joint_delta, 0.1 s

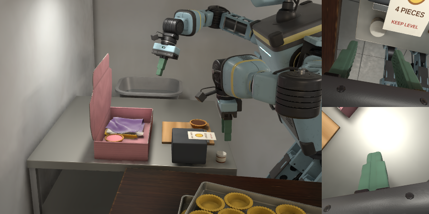R joints 131 49 -106 104 101 -60 -2, 546 -186 174, 25 34 -91, 82 -57 1, 0. L joints 120 67 -99 140 94 -88 72, 315 263 103, -8 0 -100, 0 -100 0, 54. Torso joints 434. Base. Camera 509 1333 580, 2 -94 -35, -100 -3 3

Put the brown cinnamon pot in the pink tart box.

L491497496499489506502500 B500500500
